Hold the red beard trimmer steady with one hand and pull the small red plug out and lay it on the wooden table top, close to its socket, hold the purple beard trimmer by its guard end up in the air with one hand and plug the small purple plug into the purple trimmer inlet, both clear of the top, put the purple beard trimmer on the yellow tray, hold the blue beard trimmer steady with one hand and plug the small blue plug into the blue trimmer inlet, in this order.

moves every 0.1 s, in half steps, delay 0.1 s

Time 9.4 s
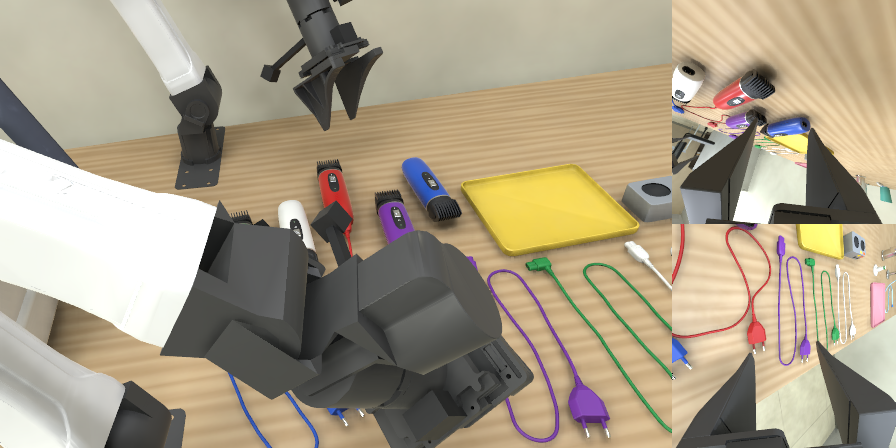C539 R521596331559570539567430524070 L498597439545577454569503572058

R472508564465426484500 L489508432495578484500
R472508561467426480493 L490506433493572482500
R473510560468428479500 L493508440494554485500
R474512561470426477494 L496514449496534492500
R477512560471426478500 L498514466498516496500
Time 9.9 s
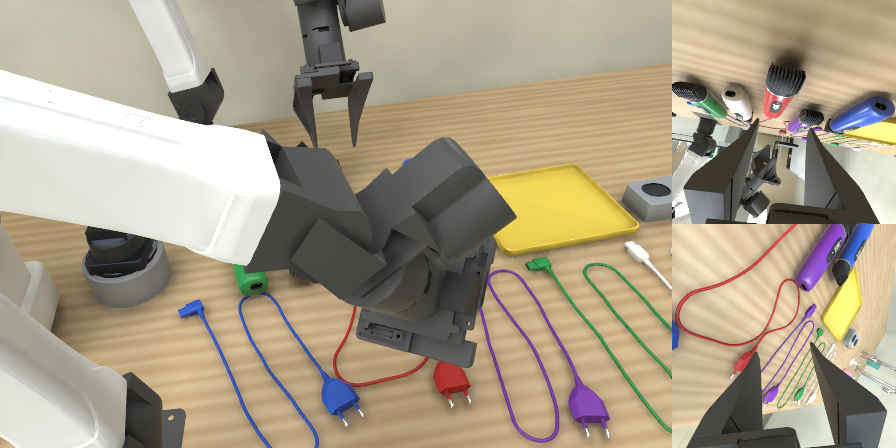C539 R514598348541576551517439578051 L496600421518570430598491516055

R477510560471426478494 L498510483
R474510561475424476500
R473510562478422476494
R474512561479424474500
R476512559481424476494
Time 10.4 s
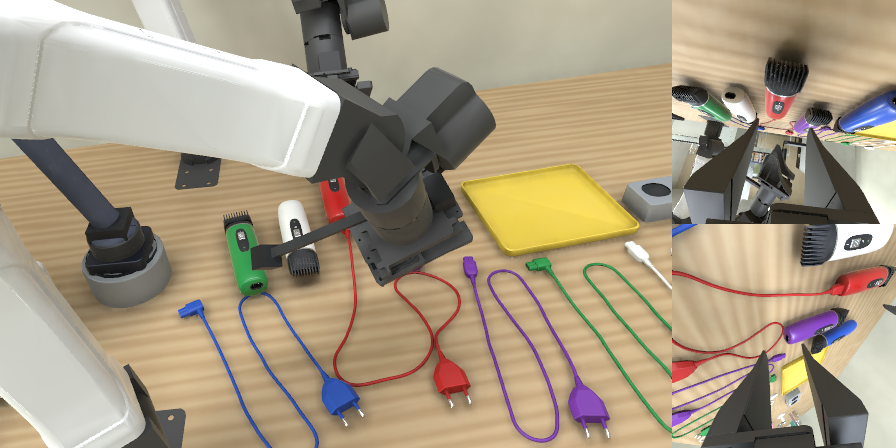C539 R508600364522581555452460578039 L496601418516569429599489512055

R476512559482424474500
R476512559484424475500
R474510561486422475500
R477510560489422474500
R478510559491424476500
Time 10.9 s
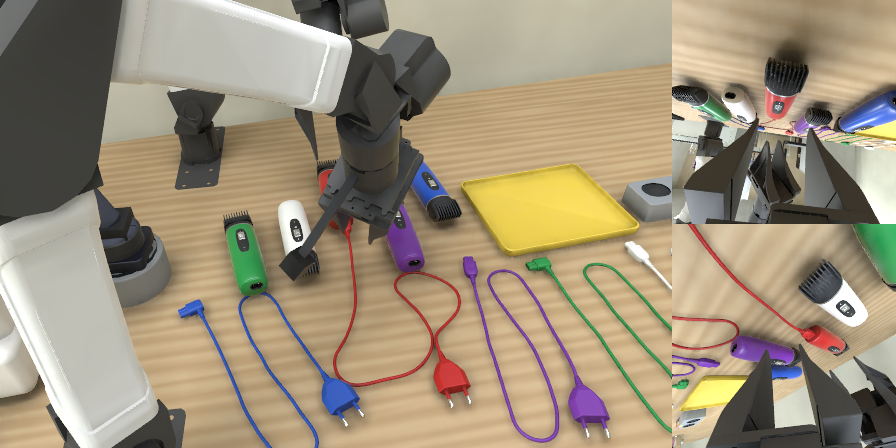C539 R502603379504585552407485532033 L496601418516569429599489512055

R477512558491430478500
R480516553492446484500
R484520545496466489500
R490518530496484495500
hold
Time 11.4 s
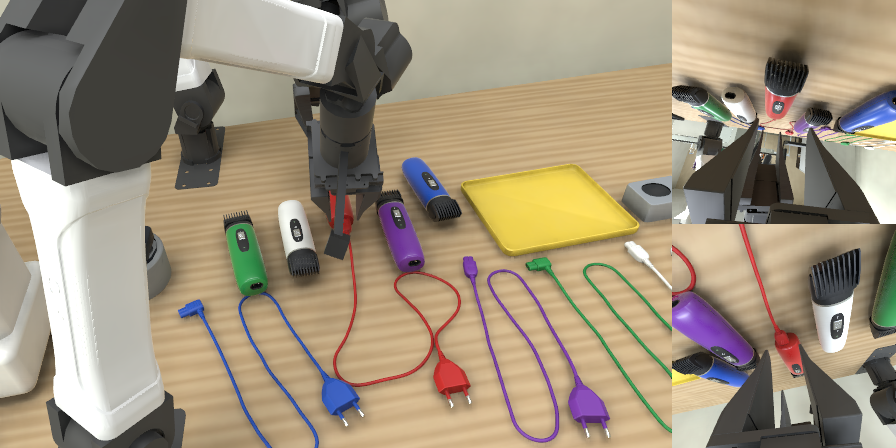C539 R498606391494588547401500488033 L496601418516569429599489512055

R500502507
hold
hold
R501512506500496497500 L494512491
R503526510499492494500 L493528480499500502500
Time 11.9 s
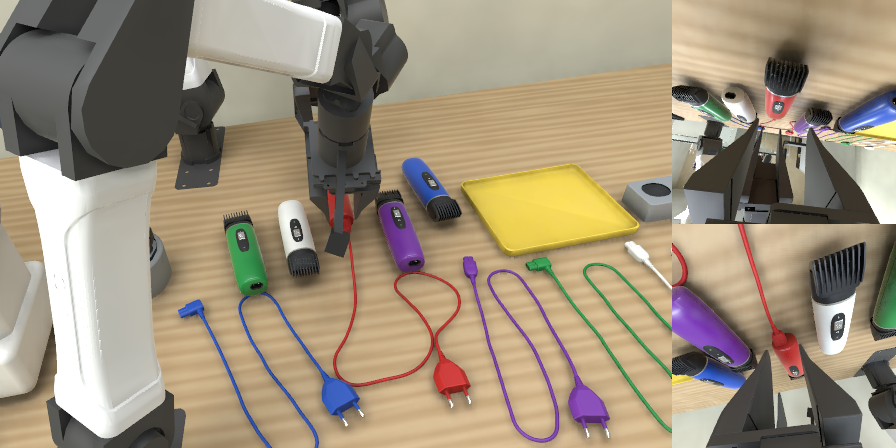C539 R498607393494588547401500487033 L496601418516569429599489512055

R502538514499490494500 L491546476499498502500
R500542513 L494558478499498502500
R500532510 L496558482
L500552487
L500534493
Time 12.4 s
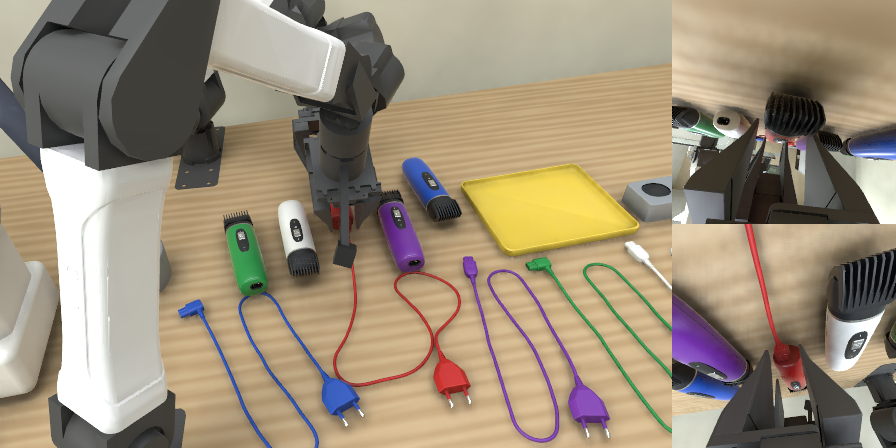C539 R498614396494588546402503482033 L494613413516568429599490513055

R500506500 L500518497
hold
R500506500500498497467 L498506499500500503460
L498506499500500503460
L497506500502500501460
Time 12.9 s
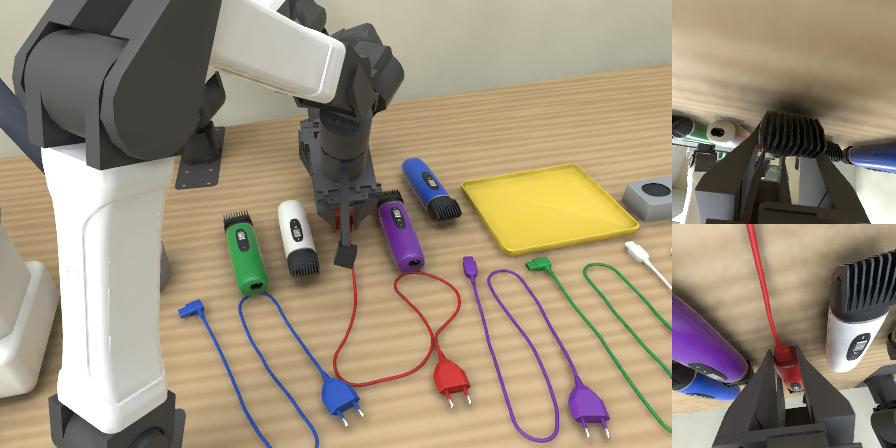C539 R499614396495588547402504482017 L495615412516568428599491513039

L497506500502500501490
L497506500502500501490
L497506500502500501490
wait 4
R497510468485504504500 L480526520512494511500
R498518433470508503500 L463544542523490520500
R491524401456510505500 L446560559533488530500
R489528372445514506500 L429574574542484537500
R487530343435516506500 L424580585547482540500
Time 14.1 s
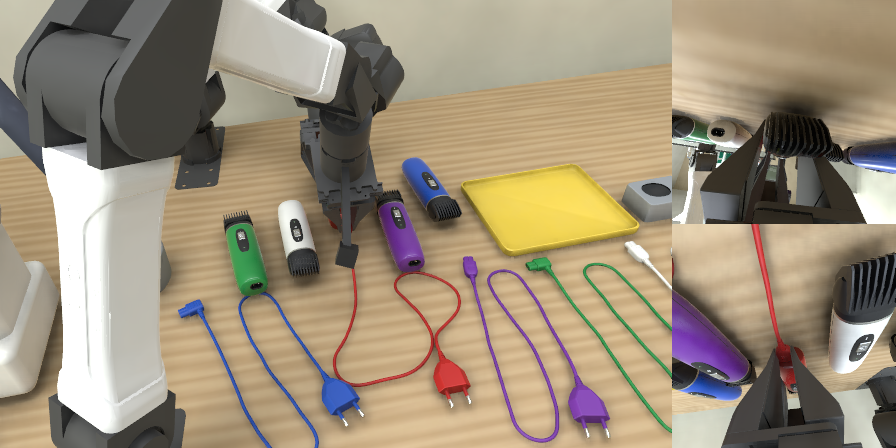C539 R499614394496589545402504483015 L494616413515569429599492513039

R487532323427516508500 L419584595552480541500
R487532323426516509500 L421584596
R484532341 L421584596
R480520410462506507500
L422584594552480541500
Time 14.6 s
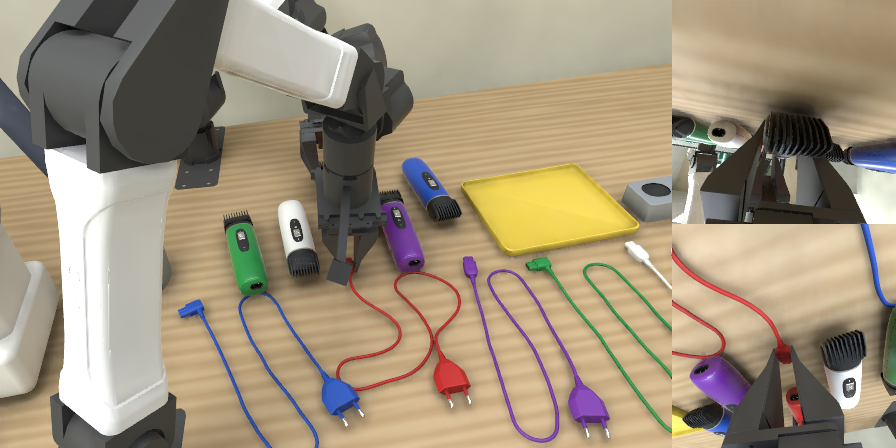C539 R499617377496598521401498490015 L493616413515569430599492513039

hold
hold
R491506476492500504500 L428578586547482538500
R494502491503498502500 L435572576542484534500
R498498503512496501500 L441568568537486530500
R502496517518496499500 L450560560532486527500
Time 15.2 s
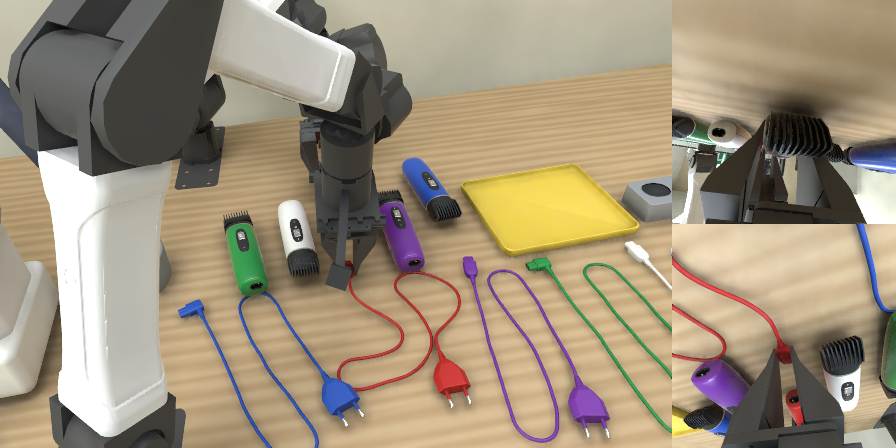C539 R499617376496597523401499489015 L494615413515569430599492513039

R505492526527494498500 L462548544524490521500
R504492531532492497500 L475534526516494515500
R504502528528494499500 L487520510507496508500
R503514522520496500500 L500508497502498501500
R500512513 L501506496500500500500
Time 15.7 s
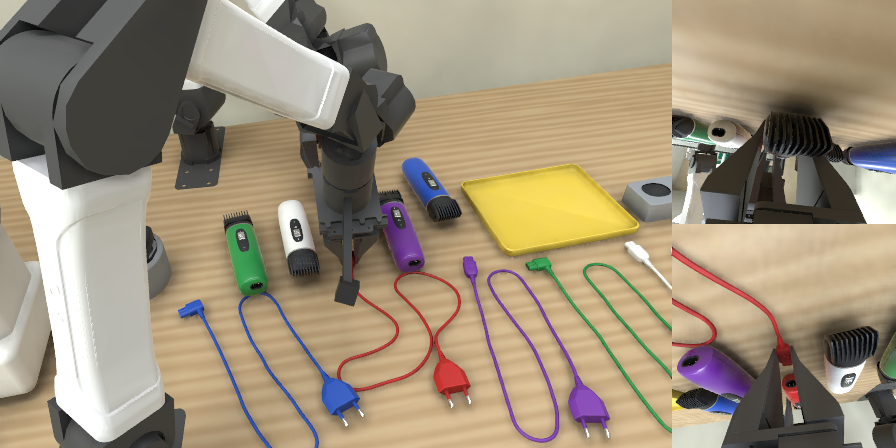C539 R500618382496590543401503485015 L495615412516568429599491513039

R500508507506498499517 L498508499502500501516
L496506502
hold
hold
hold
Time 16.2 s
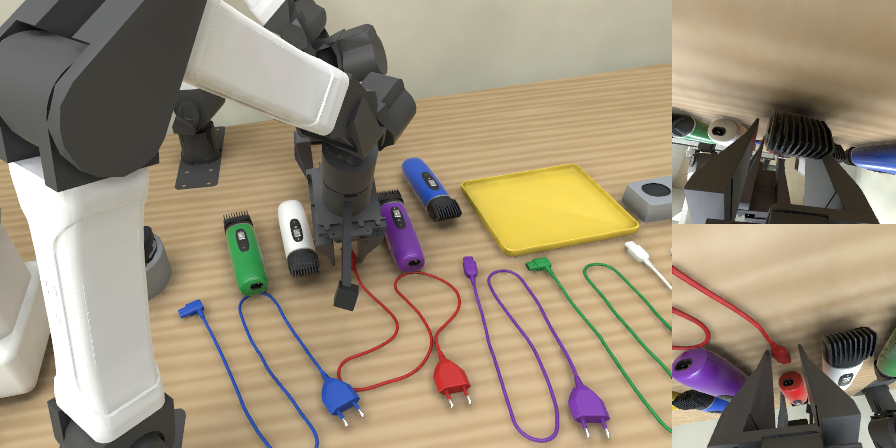C539 R499618382494589545401502484032 L494615412516568429599491513055

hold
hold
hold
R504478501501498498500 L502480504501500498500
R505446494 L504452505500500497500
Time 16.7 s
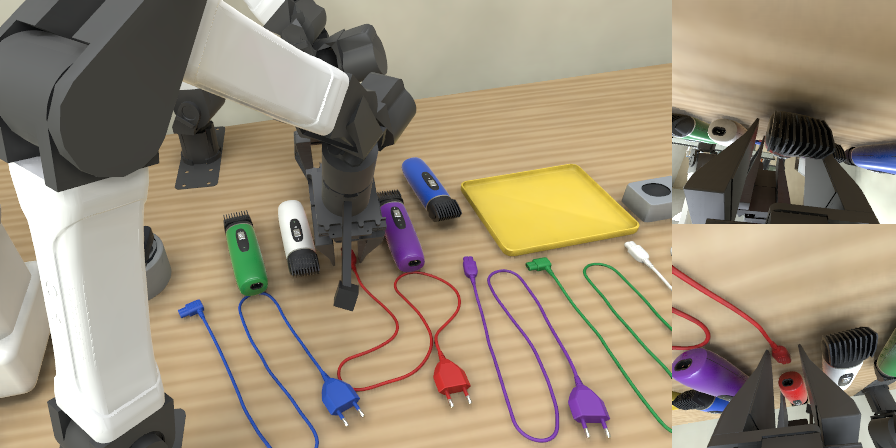C539 R499618382494589545401502484032 L494615412516568429599491513055

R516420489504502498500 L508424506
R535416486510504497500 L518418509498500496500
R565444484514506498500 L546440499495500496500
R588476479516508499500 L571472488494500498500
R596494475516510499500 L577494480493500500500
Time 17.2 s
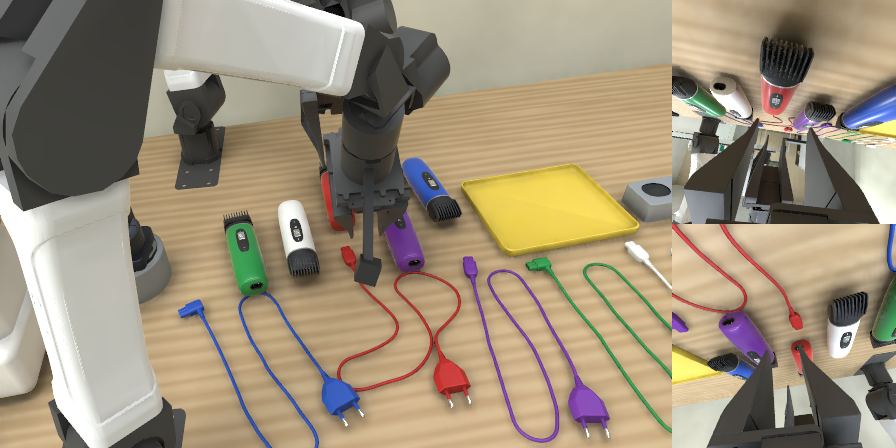C539 R508603378496587550401503487032 L500600412517567427599490513055

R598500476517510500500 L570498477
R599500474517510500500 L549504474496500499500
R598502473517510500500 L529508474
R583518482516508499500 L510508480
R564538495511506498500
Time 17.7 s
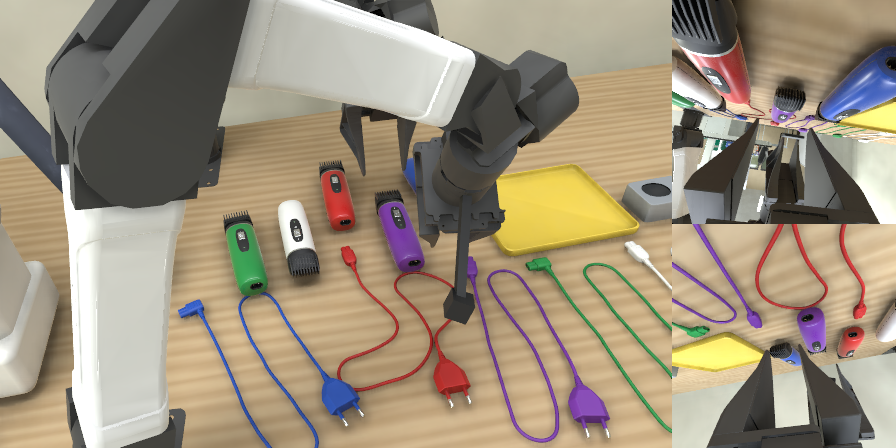C539 R532603372501579562400504496032 L513601407517564425599490514055

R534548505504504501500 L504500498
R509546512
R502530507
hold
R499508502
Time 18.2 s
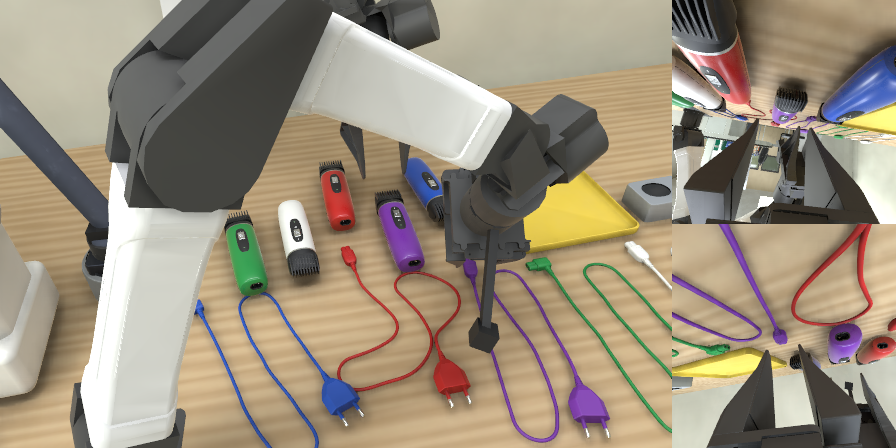C539 R537612373503577564400504499032 L513602406517564425599490513055

hold
L505502496
R500516507 L506516492500500500500
R502528514499502502500 L508532489
R501536516 L507546488
R499534512 L503550490500500503500
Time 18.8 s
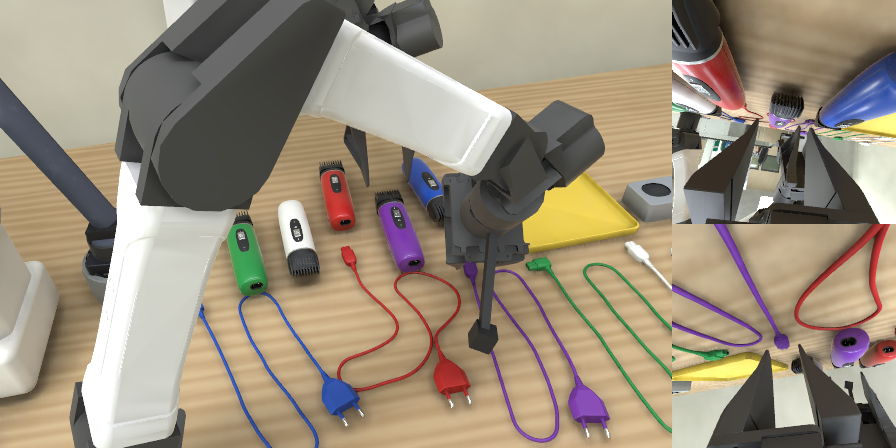C539 R538615375503577564400504499032 L514605405517564425599490513055

R498524506499500502500 L500546490
L499538492
R499510502
L497512500
hold
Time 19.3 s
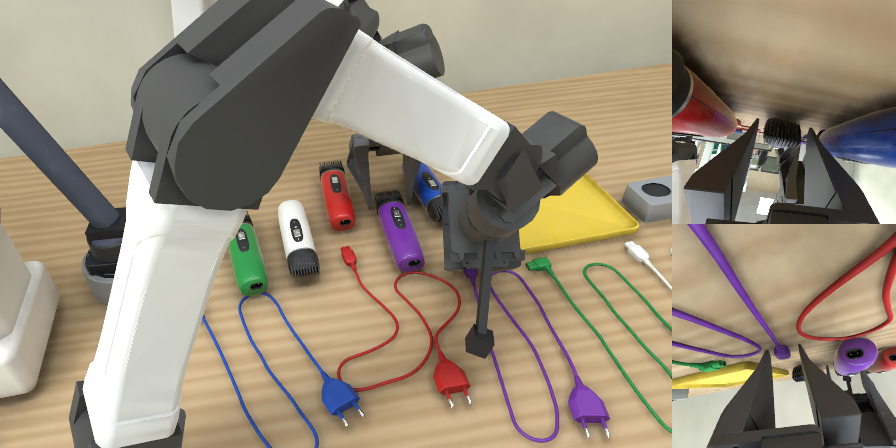C539 R538618376503577564400504499032 L514613403516564425599490513055

R499510502499500502468 L496506499502500501460
L498506499502500501460
L499506502502500501460
L499504502500500500490
L498504499502500501490
L497506498502500501490
hold
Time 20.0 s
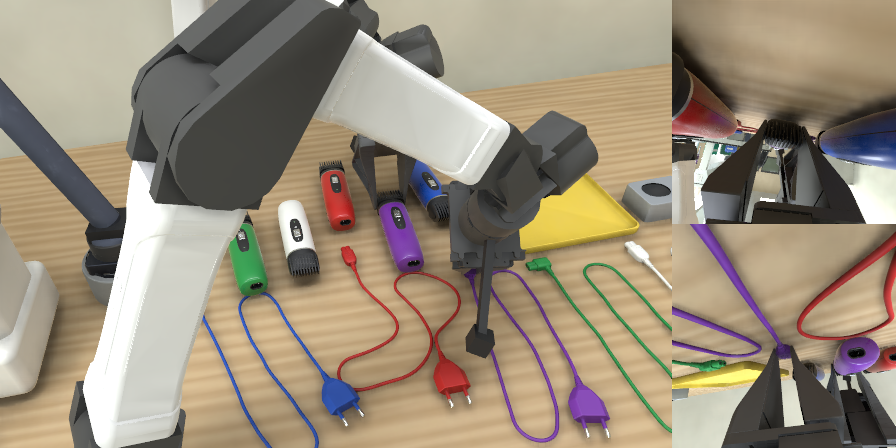C539 R538618376503577564400504499015 L514613403516564425599490513038

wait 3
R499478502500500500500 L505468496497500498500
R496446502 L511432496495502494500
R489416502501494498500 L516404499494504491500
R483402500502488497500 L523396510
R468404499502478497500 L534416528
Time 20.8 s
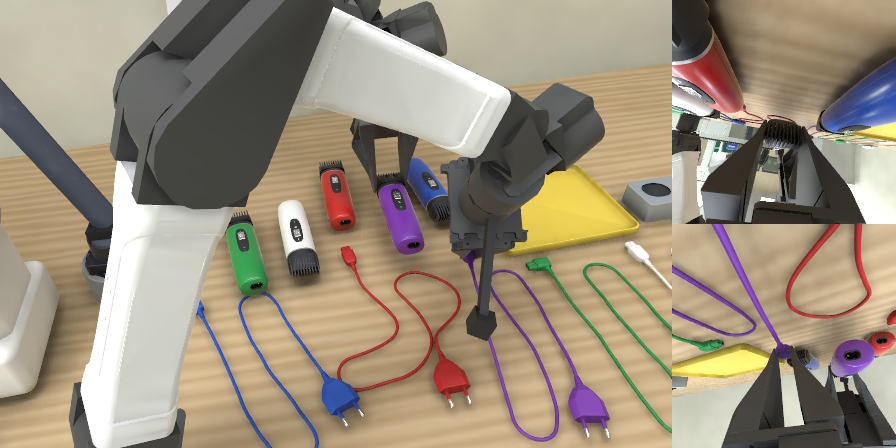C539 R536608375501577564400503497015 L515603404516564425599490513038

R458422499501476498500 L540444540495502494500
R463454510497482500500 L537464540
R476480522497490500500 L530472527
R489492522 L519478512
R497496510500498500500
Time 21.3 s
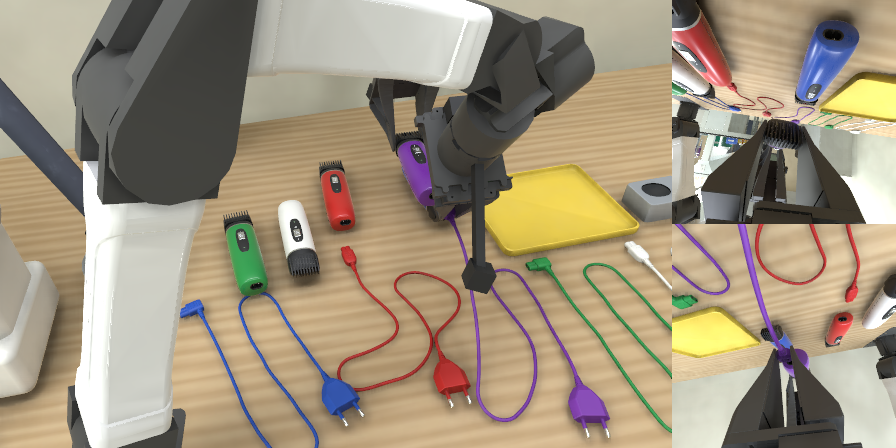C539 R529596377492578563401504483015 L522595413517564425599488513038

R500498503
hold
hold
R496498512503502500500
R493494520507504498500
R498492519508502496500 L504484491
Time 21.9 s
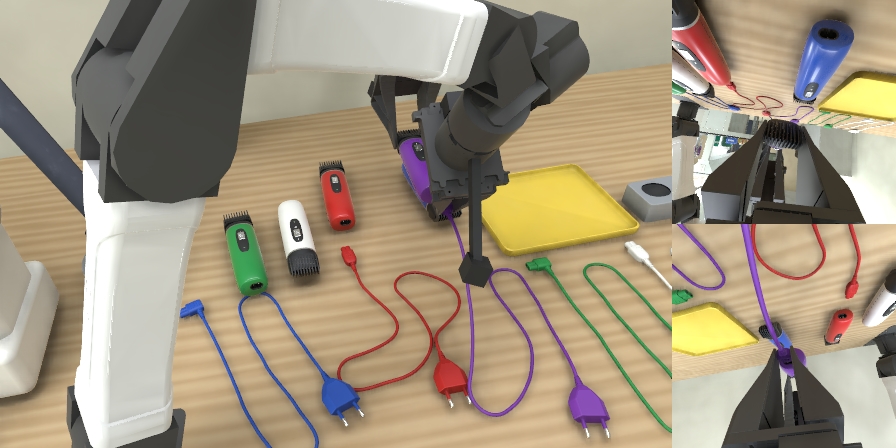C539 R529595379493577564401504484015 L522594414517564425599488513038

R504490515507498498500 L505482486492504497500
R496490512
R486490512
R492492514507498498500
R498490519508496499500 L506482485492504494500
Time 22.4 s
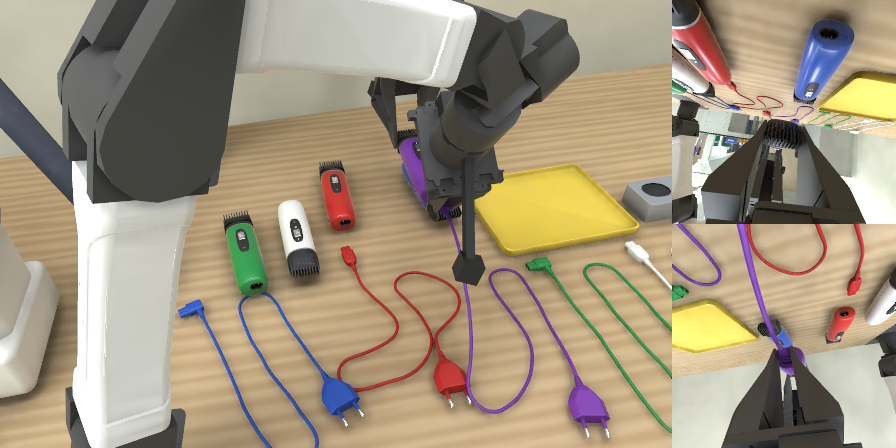C539 R528595380494576565401506485015 L522594413517564425599489512038

R498486523510494500500 L506478479489506494500
R493484530513492500500 L507476478488506493500
R493484530 L505476476
L507478478488506493500
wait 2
R492478534514490498500 L505476474486508492500
R490472540518488499500 L503474470484510491500
R490474553523484500500 L503470462482512491500
R487474570530480497500 L502464451477516490500
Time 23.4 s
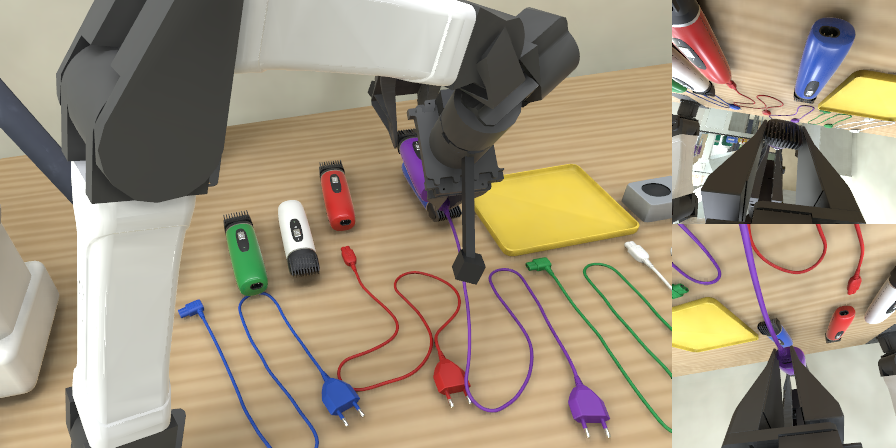C539 R528594380494576565401506485015 L522594413516563424599489512038

R479452594539476494500 L496452432468522486500
R470428620550472493500 L491436411459530484500
R458408646562462491500 L486424392450538483500
R448390673574452488500 L480410373442546481500
R437372695581446485500 L474396361436552479500
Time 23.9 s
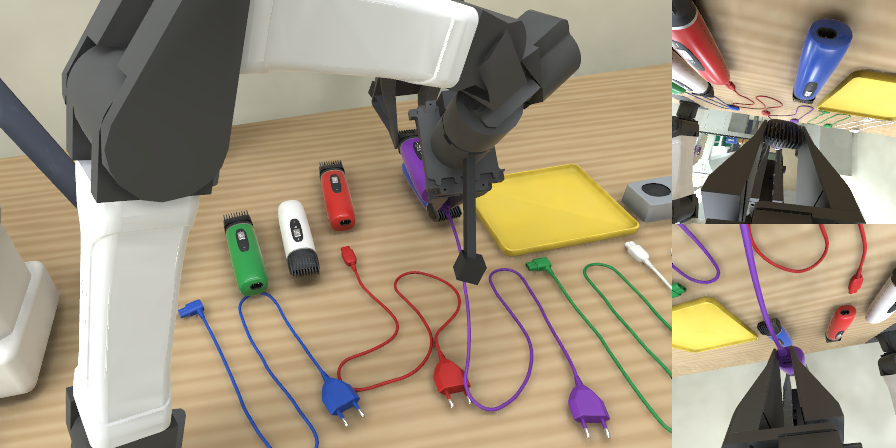C539 R528595382494574566401506484015 L523594412517562424598488512038

R425358711588442483500 L467386350430558477500
R420356707594432485500 L461382346428560476500
R419358702600422490500 L456382342427562478500
R415354707601424488500 L455380339427564478500
R412348711598430486500 L454380338425566476500
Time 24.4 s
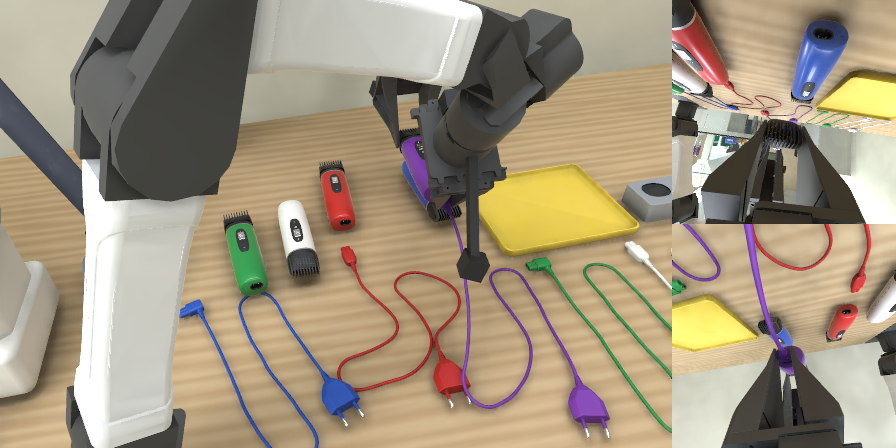C539 R529595383492573567402506482015 L524593412518562423598487513038

R413346713 L457378338
R415346711598432483500
hold
hold
R414338715600432483500 L455376334422566477500
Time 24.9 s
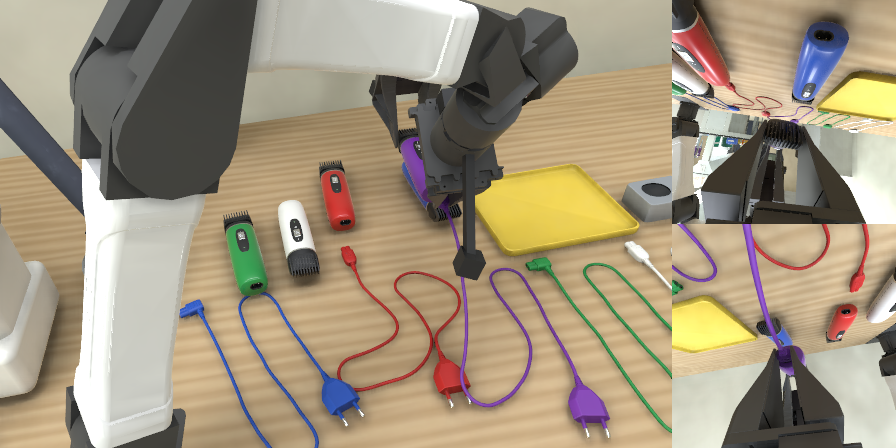C539 R528595384493574566402506484015 L523594412518562424598487512038

R410332720602432481500 L453374330
R411334716608422483500 L451372328420568477500
R410336707612414487500 L451370328420570477500
R408330713611416485500 L448368326418570476500
R406324719607424480500 L447368323416570475500
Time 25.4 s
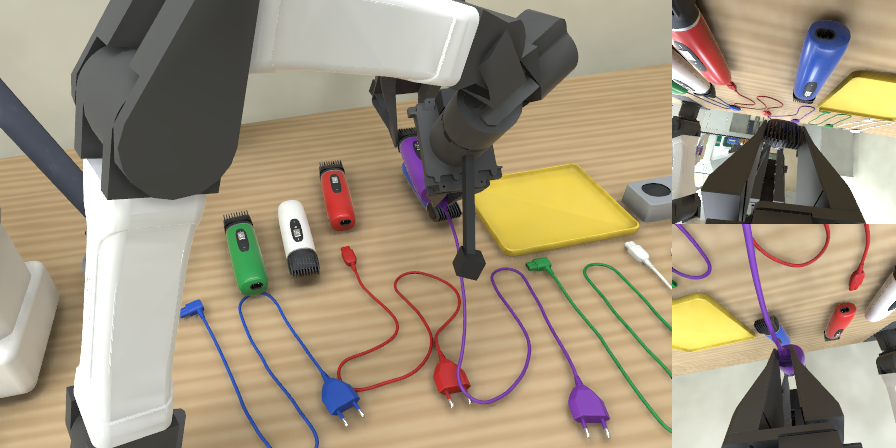C539 R528595385491573568402505482015 L523593412517562423599487512038

R406324719
R403324720
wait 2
R411342696596430485500 L449384344426564479500
R419362672584440485500 L453398365436558482500
R430380647571448488500 L457412383444548485500
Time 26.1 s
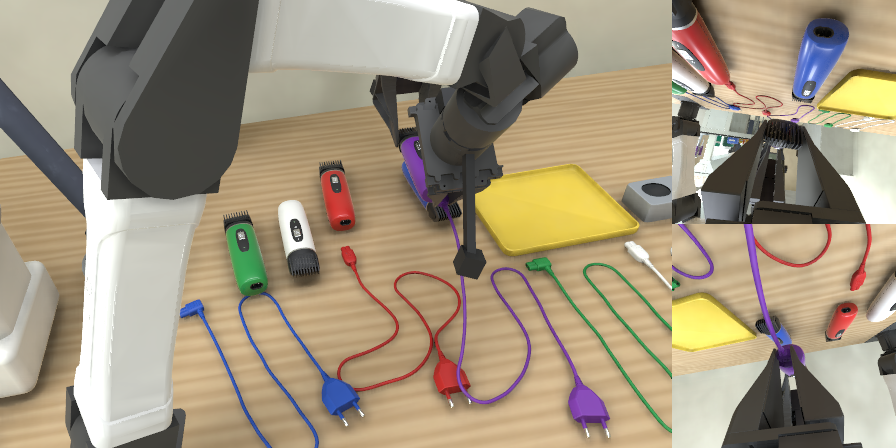C539 R528594384493574567402506483015 L523593412517562423598486511038

R446400622560458490500 L467428400451538488500
R463424600549468492500 L480444420460528490500
R475444576536476495500 L490460440470520490500
R486462552525484496500 L498474459479512492500
R498478526512494497500 L507486478489506494500
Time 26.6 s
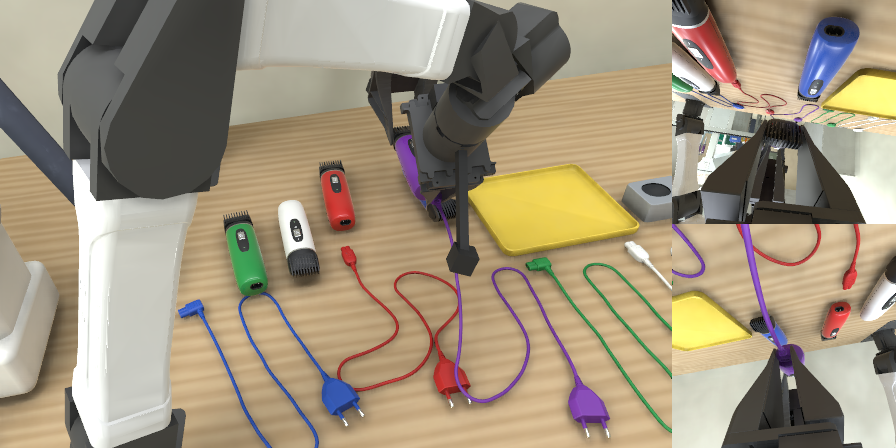C539 R526594383492575566402505482015 L521593413515563423599489511038

R509496502501502498500 L514498498498498496500
R516508482493508500500 L519506512505492496500
R516506492496506499500 L521502506502494494500
R510496507502502497500 L518494493498498493500
R506496509506500499500 L513492492
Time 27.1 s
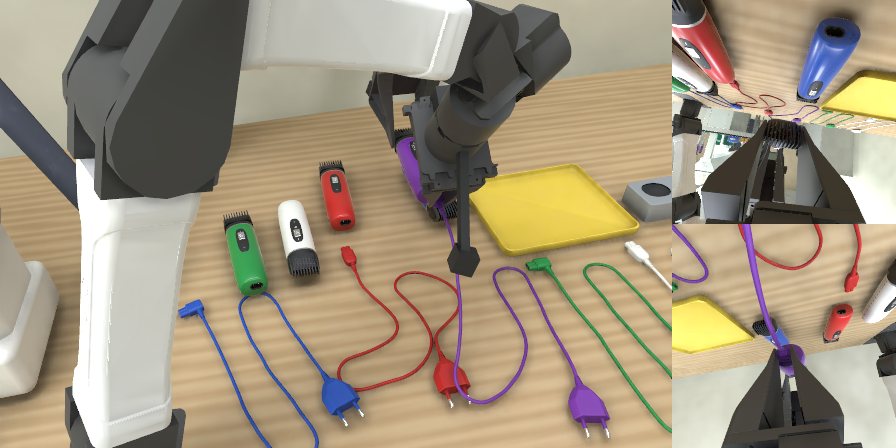C539 R527595382493577564401504484015 L521594413516563424599489512038

hold
R501496508
hold
R505496506503500500517
hold
hold
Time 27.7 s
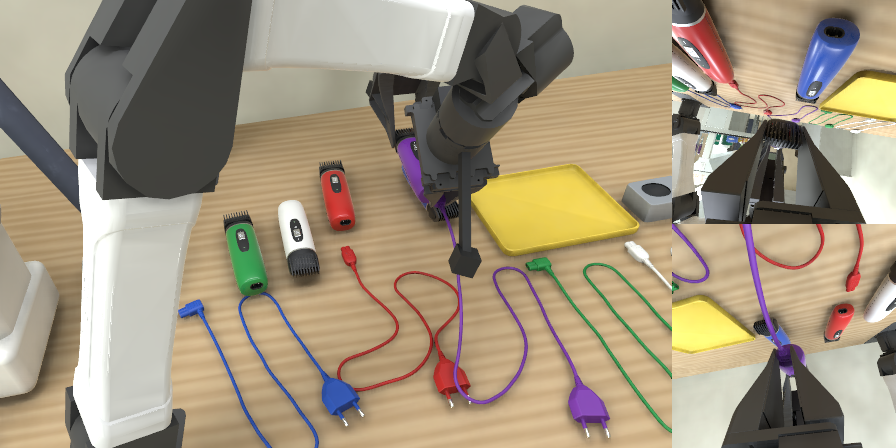C539 R527595382493576564401504484026 L521594413516563424599490512038

hold
R503494502
R503478490
R502464474501500498523
R504458465
R504460468 L516494495
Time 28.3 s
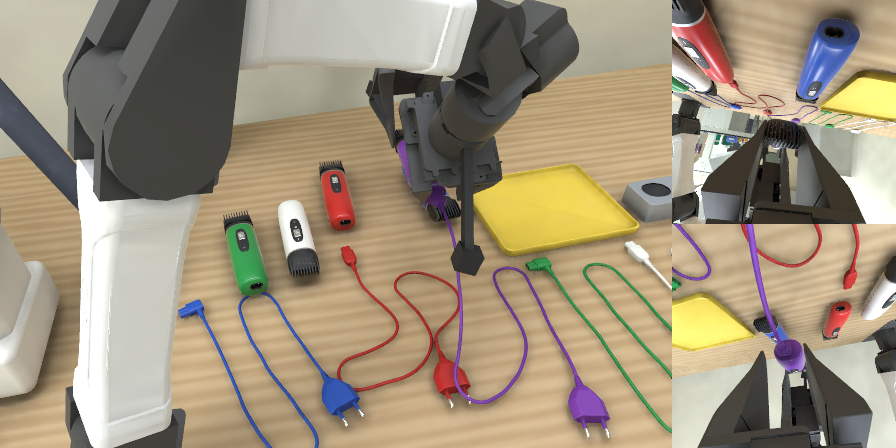C539 R528592380493576565401504484054 L521594413516563424599490512038

R502472481 L540492497
R500484493 L566490499495498494500
L588488499495496494500
L597490500494494495500
L602490501494494495500
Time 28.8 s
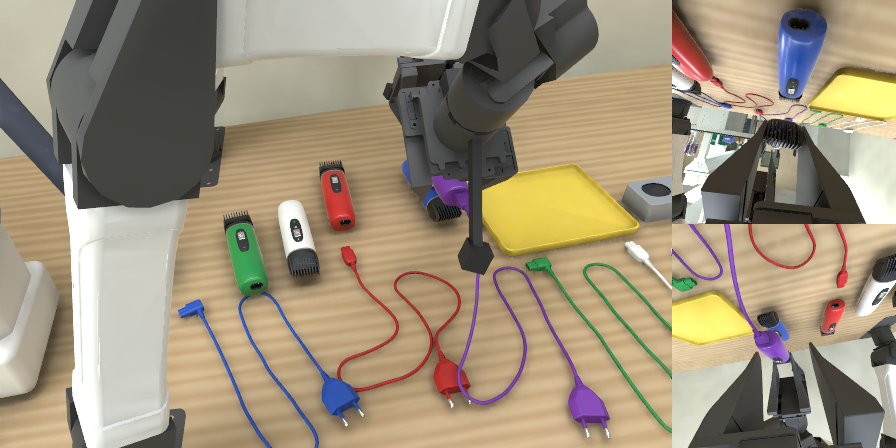C539 R528588376494576565401505485055 L529595414517563424598489514038

L599492501
L598494503494496498500
L592500504494494498500
L580518503
L564536498494498498500
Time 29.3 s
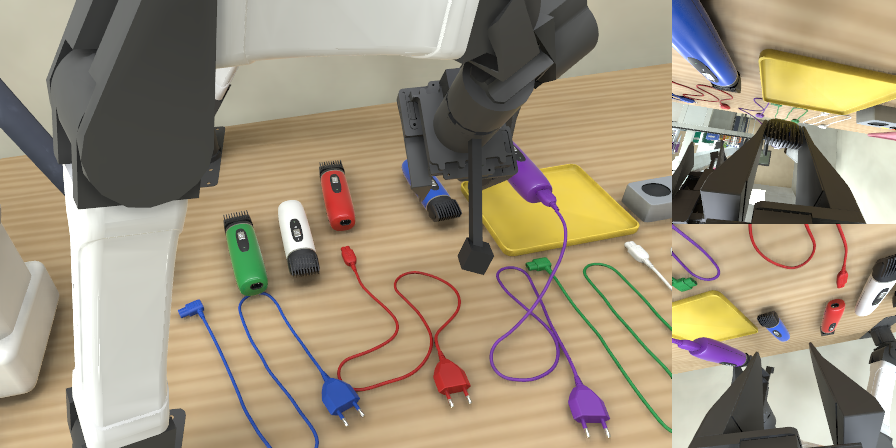C539 R528588376494576565401505485055 L553596415522562425597488519038

L537544498
L512536497494500501500
L505514496
hold
hold
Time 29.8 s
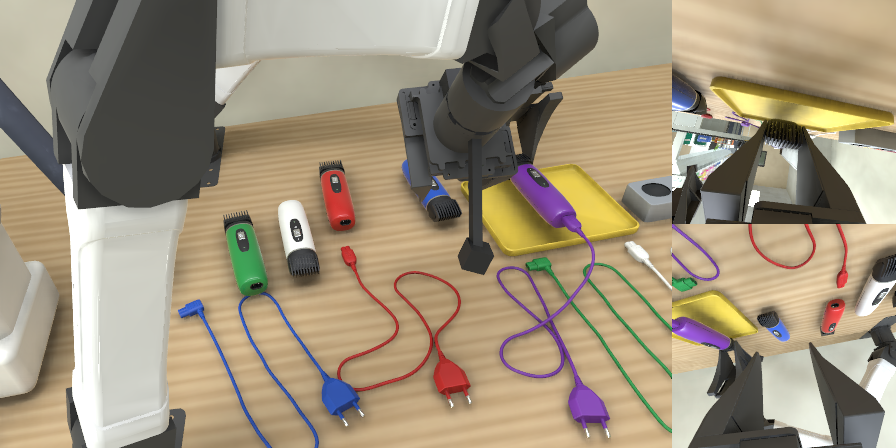C539 R528588376494576565401505485055 L563608416523562425597490521038

hold
L505502494
L505512494495502496500
L507518498
L507514498
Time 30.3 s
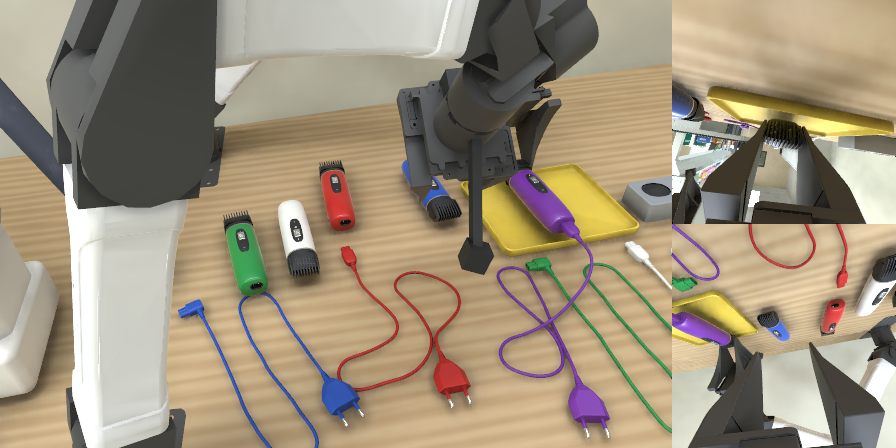C539 R528588376494576565401505485055 L563611416523562425597490521038

L508504493
L505498496495502496517
hold
L501500496
L502502497498500499500
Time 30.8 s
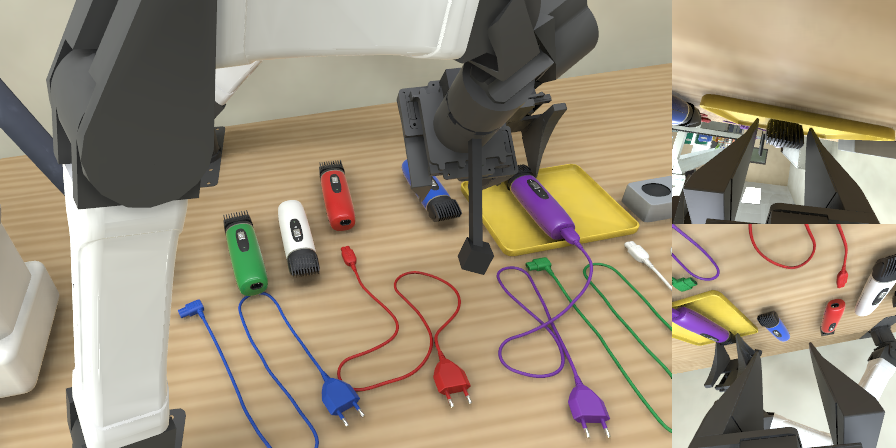C539 R528588376494576565401505485055 L563612416523561424597489521055

hold
hold
hold
L502470504498500499500
L501438506500502497500
L487412500502506497500
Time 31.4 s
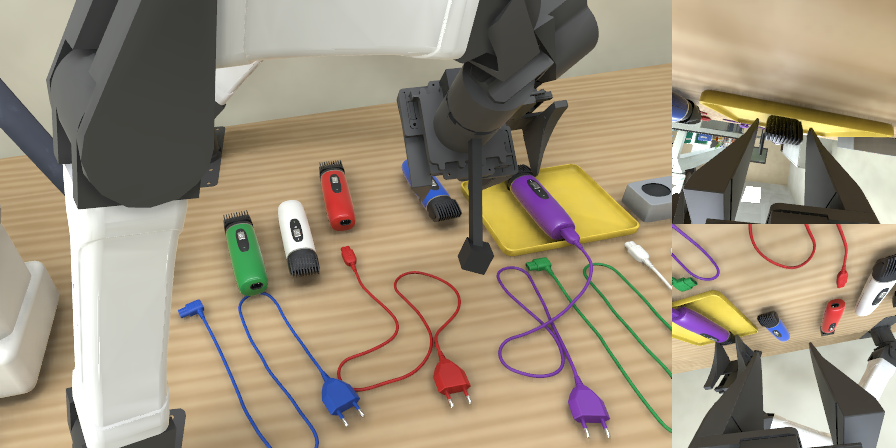C539 R528588376494576565401505485055 L564610416524561424597488521055

L466406495502510497500
L431434488504520495500
L398474476508530496500
L380500467510534497500
L381504466510536497500
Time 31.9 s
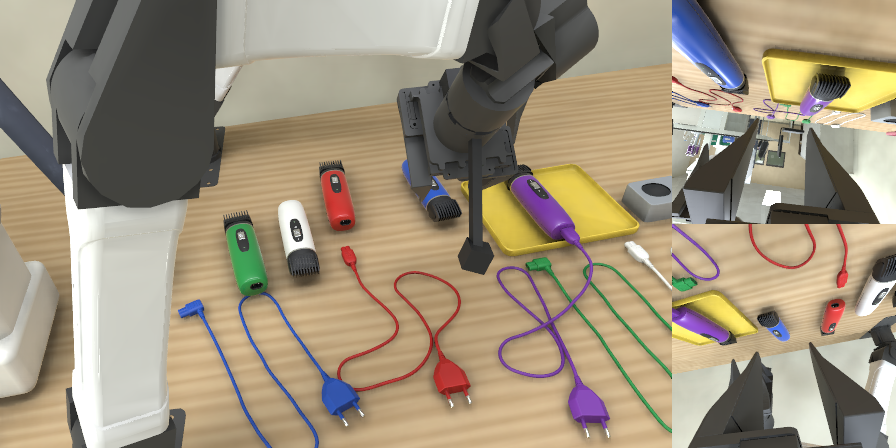C539 R528588376494576565401505485055 L551597414515563424599486508055

L383504470510536497500
L386504472510534497500
L387504471511534496500
L388504469509536494494
L388504469509536494500
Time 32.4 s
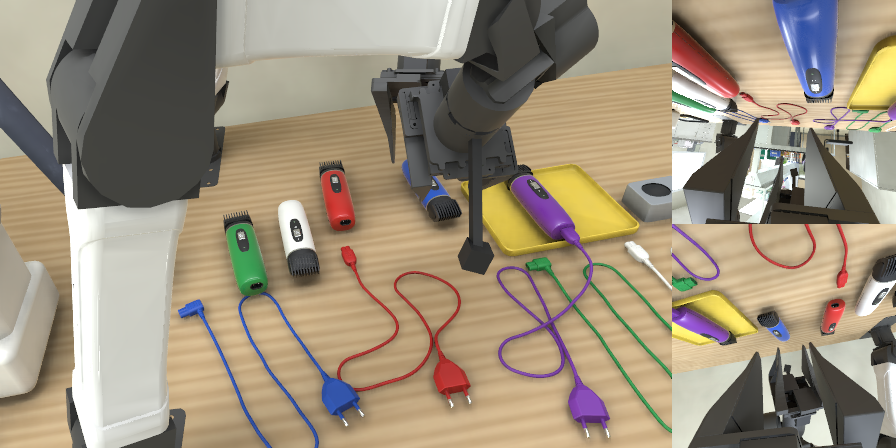C539 R528588376494576565401505485055 L520598404491569428595485474055

L388506473510536497492
L390506473510536497500
L393508470511534496496
L399508455509532494500
L407508441508530496496
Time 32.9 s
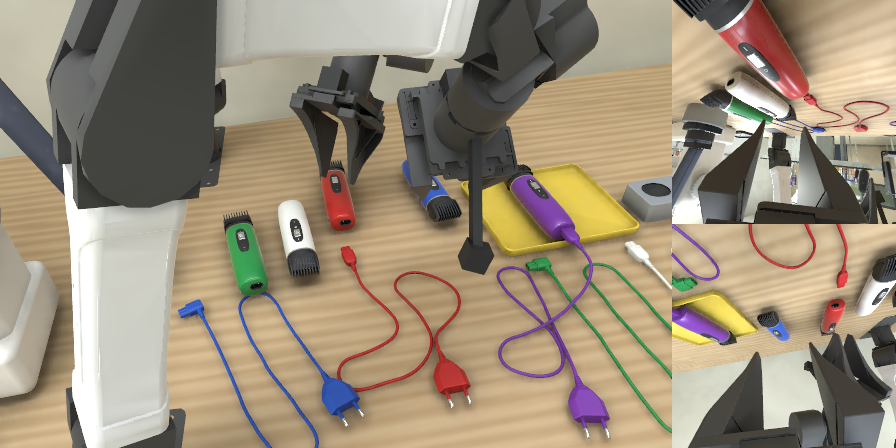C539 R528588376494576565401505485055 L493599396473575439583486446041

L420508427507528498500
R502494504501498498500 L425508419506528499496
R509512524503494500500 L426506415506528499500
R518534546506492502500 L425506414506526499500
R522552564508488503500 L426506412506526499500
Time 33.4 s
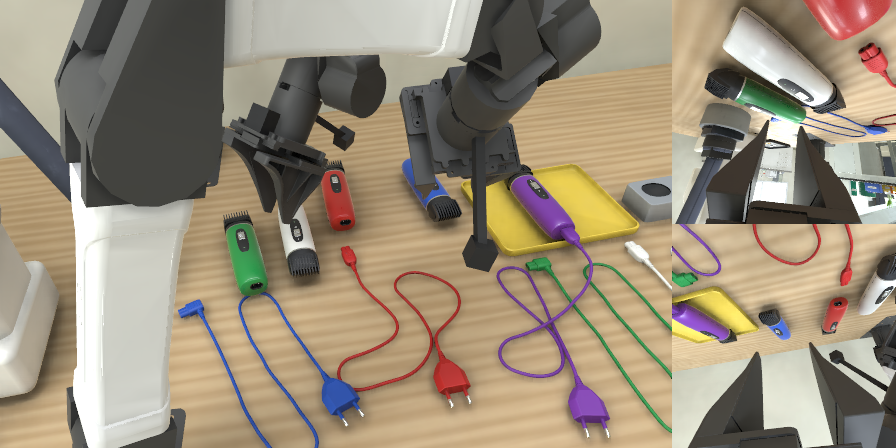C539 R529589379493575566402505483055 L473601376461578451567488427033

R523556570508486503500 L428510416506526499500
R522552571506486502500 L431520426504520498500
R518548569506488502500 L433532442503514500500
R508540559504492501500 L445540464
R501532546 L457540480
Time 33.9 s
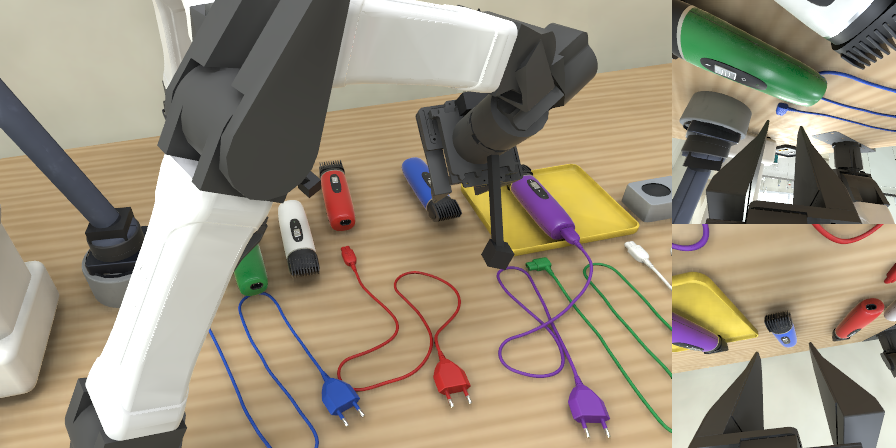C539 R535601395484571568404504474055 L456605358454579461554490416033

R498518529502498501500 L475528494504500501500
L491514498
R501504506
L501504498500500500500
hold
R499508502 L495504496
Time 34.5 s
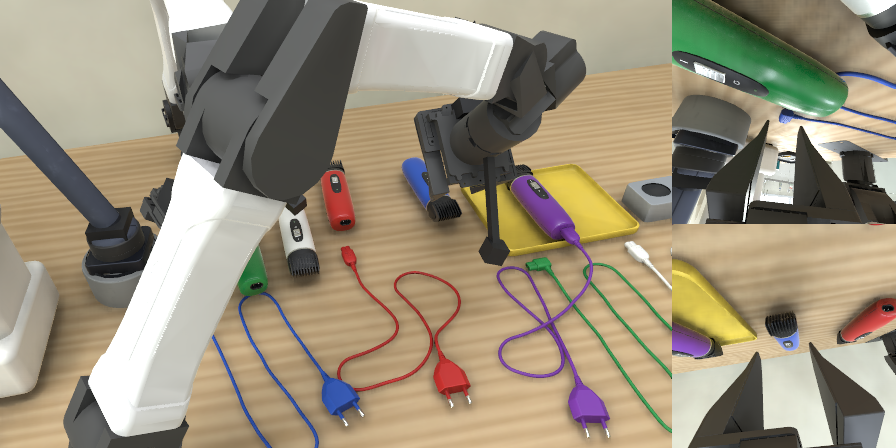C539 R534604399483571569404504472055 L452609357453580462553491416033

R496520509 L487506490499502502500
R491536516499498502500 L480510483498504503500
R492550514 L474516481498506503500
R494556511 L475520484498504503500
R497550508 L484524488
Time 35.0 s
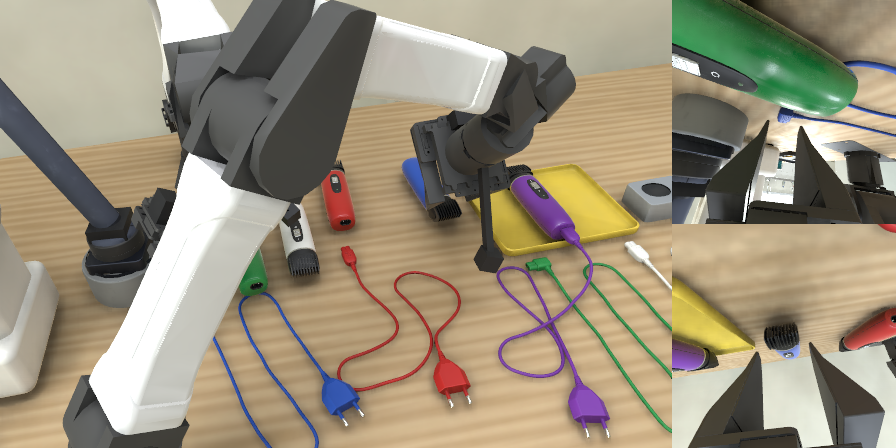C539 R534610401483571569404504472055 L448611354451578462551490415033

R496540505 L491526496
R498524503 L496520499
hold
hold
R497510500499500502460
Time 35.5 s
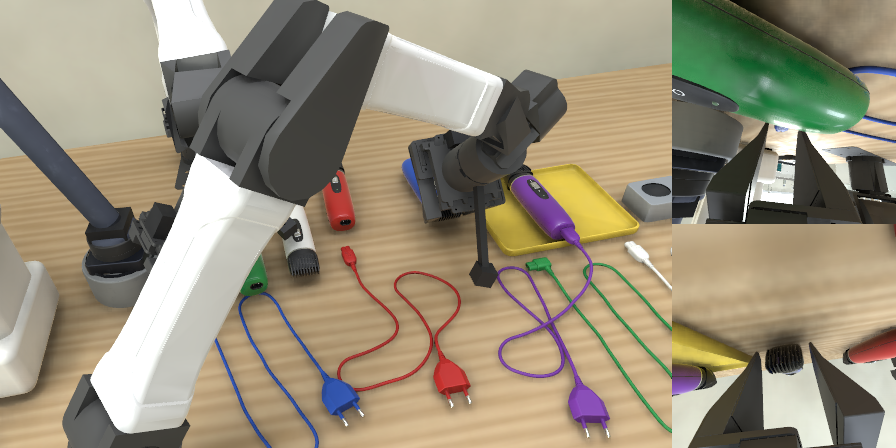C539 R533616402483571569404504472055 L447614352451578461551489415033

R497510500499500502460
R496508502499500502460
R496508502499500502490
R496508502499500502490
R496508502500500500490
hold
R497508500
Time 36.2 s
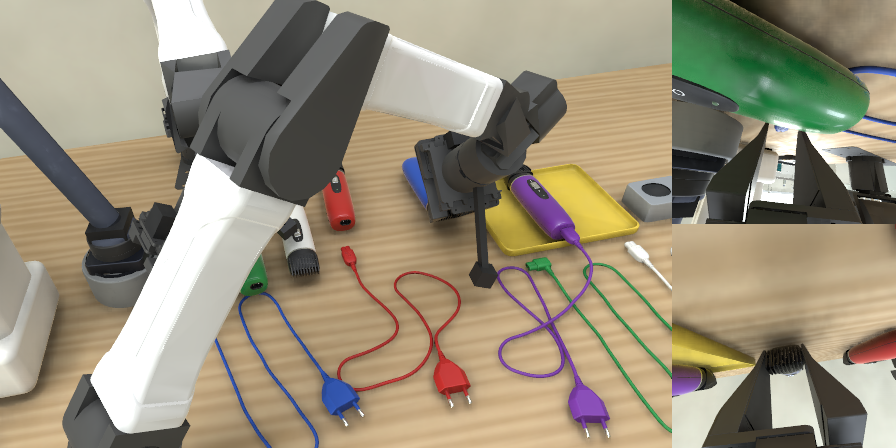C539 R533616402483571569404504472038 L447614353451578461551489415033

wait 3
R497508500 L494502501500500500500
L491498498
L493496500500502500500
hold
hold
